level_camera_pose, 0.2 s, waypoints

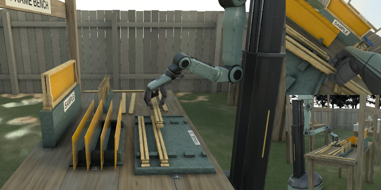R 68 378 1216, -2 100 1, -100 -2 -2, 22, tips 20 36 149, 30 76 150, 8 77 149, -14 51 68. Base. Camera 440, 0 26 97, 100 0 0
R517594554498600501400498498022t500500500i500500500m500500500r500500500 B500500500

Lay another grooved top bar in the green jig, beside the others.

R523594530497600500400497497007t501516495i499490497m500492497
